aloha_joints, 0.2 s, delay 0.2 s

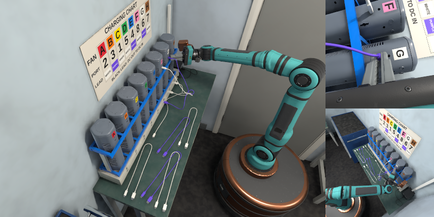R joints 15 0 109 102 59 -23, 786 5 1095, 74 68 0, 0 0 100, 7. Camera 308 947 1833, 33 -57 -75, -87 -50 0
[0.254, -0.003, 1.908, 1.785, 1.032, -0.396, 0.06]

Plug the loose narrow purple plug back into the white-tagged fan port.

[0.254, -0.003, 1.909, 1.784, 1.032, -0.395, 0.26]
